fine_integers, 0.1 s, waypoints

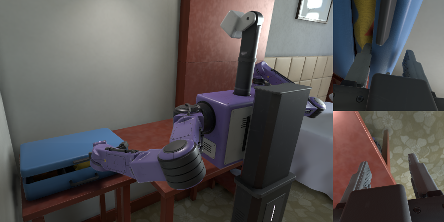R 300 -450 232, 0 0 -100, -18 -98 0, 60. L 330 493 124, 90 -16 -40, 41 2 91, 50. Base. Camera -493 684 587, 80 -50 -32, -52 -85 4
29980,-44995,23224,31289,-2772,39,6006,33029,49316,12396,15303,14069,8216,4987,0,0,0

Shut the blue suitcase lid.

29988,-44994,23214,31306,-2635,53,6006,32565,49316,11002,15161,13879,8424,4959,3,-2,-3
